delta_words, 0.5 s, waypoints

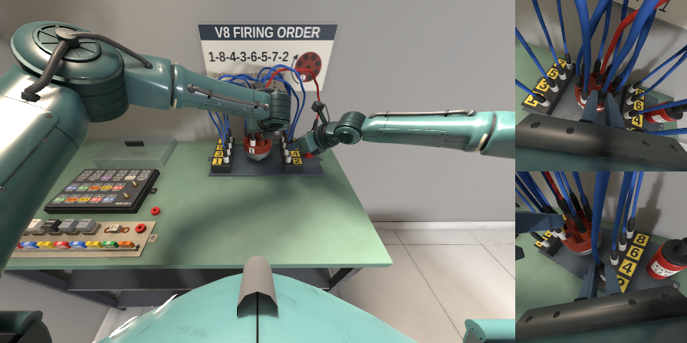R 120 340 494, -49 65 58, 77 0 64, 14. L 15 290 519, -12 64 76, 99 -1 17, 14. Base. Head 0 43. Camera 460, 0 68 73, 100 0 0

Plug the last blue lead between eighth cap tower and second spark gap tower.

R left 1 down 6 tipaway 0 close 14 L left 1 down 7 away 1 close 14 B500500500
